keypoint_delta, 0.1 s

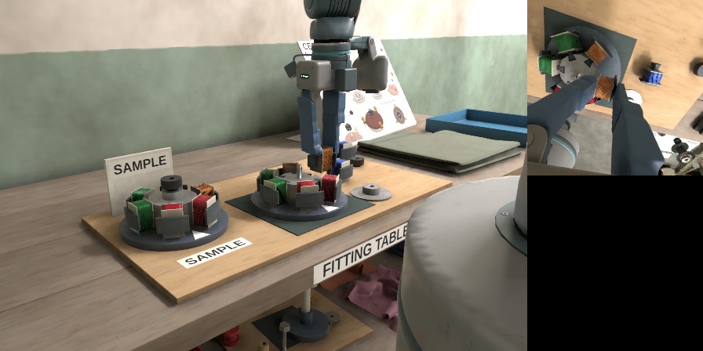R 111 194 767, 0 100 -1, 76 0 64, 30. Camera 292, 0 31 95, 100 1 0

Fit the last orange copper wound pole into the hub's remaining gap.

R500504499507501507492501494
